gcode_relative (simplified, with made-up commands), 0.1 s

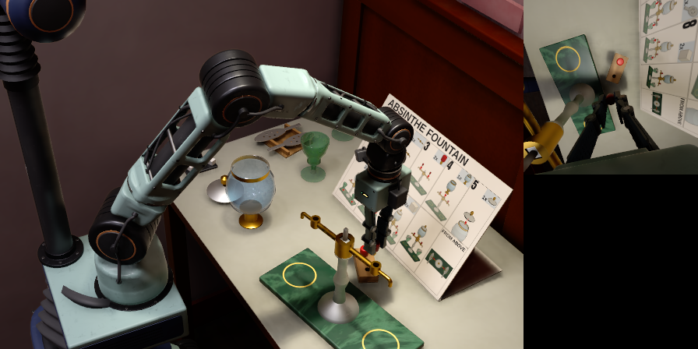R 514 -83 141, 1 0 -100, 97 26 1, 18. Base. Camera -152 -1002 1222, 32 71 -63, 91 -41 0

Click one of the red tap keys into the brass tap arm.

G91 G1 X-6.0 Y-12.3 Z19.5 A0.0 B0.0 C0.0 S0.0
